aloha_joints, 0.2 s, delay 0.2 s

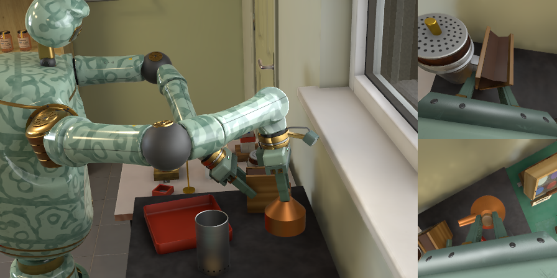R joints 118 55 -107 91 -120 100 -149, 571 -360 189, 15 -9 -99, -45 -89 1, 23. L joints 103 -5 -116 85 -155 67 -103, 571 -120 79, 66 -24 -71, -34 -94 0, 44. Torso joints 258. Base. Camera 90 -1549 885, 23 89 -40, 96 -27 -5
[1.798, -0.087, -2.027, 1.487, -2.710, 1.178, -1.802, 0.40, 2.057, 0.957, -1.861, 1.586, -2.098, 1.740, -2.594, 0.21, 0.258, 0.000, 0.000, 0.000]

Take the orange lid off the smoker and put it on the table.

[1.799, -0.086, -2.026, 1.490, -2.710, 1.177, -1.803, 0.31, 1.909, 1.056, -1.873, 1.572, -2.115, 1.564, -2.561, 0.00, 0.258, 0.000, 0.000, 0.000]
